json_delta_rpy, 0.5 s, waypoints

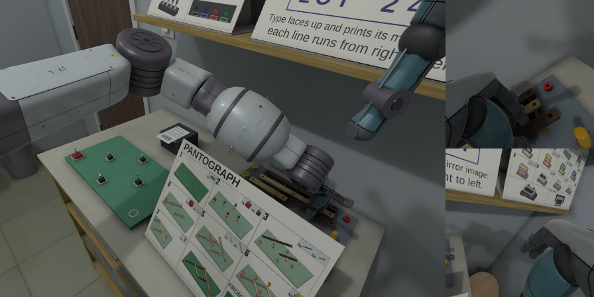R 590 -99 522, 0 -1 -100, 87 -50 0, 119, tips 21 -14 152, 30 130 154, 6 130 155. L 860 96 49, 0 0 -100, -97 -24 0, 16, tips 22 -40 153, 34 -76 154, 9 -76 154. Base. Camera 334 -136 609, 48 66 -58, 83 -56 6

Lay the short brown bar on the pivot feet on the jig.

{"right": {"position": {"x": 0.2, "y": 0.0, "z": -0.2}, "thumb": {"thumb_x": -0.1, "thumb_y": 0.1, "thumb_z": 0.0}}, "left": {"position": {"x": -0.1, "y": 2.7, "z": 17.7}, "rotation": {"roll": 0.0, "pitch": 0.1, "yaw": -0.2}, "grip": 0.01, "thumb": {"thumb_x": 0.8, "thumb_y": -9.6, "thumb_z": -1.8}, "index": {"index_x": -0.7, "index_y": 4.6, "index_z": -1.4}, "middle": {"middle_x": -0.3, "middle_y": 3.8, "middle_z": -1.5}}, "base": {"forward": 0.0, "left": -0.1, "turn_left": 0.0}}
